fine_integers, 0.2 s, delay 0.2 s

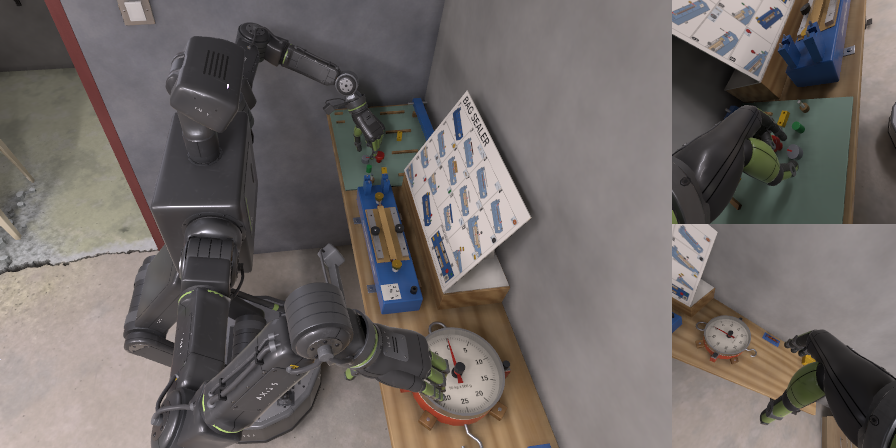R 342 -477 429, 0 0 -100, 100 0 0, 96, tips 15 -12 123, 21 106 124, 4 106 125, -13 107 122, -28 104 102. L 410 383 40, -1 -1 -100, -71 71 0, 21, tips 15 -22 124, 15 -72 126, 6 -43 74, -10 -40 66, -21 -39 60. Base. Camera 233 -730 1095, 5 62 -79, 100 -5 3
34200,-47678,42928,22182,22224,-15,9600,1496,-1204,12306,2111,10565,12424,395,10633,12532,-1254,10668,12163,-2814,10436,10223,40961,38347,3979,11983,-28940,69,2095,1498,-2186,12425,1485,-7239,12557,648,-4324,7391,-968,-4000,6589,-2120,-3895,5955,0,0,0

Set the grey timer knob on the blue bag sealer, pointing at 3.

34207,-47707,42914,22187,22229,-12,9600,1492,-1200,12307,2112,10562,12425,393,10631,12533,-1256,10666,12164,-2816,10434,10224,41026,38280,3448,12003,-28959,39,2126,1462,-2180,12426,1423,-7259,12553,630,-4335,7390,-974,-4001,6569,-2097,-3890,5959,4,-10,0
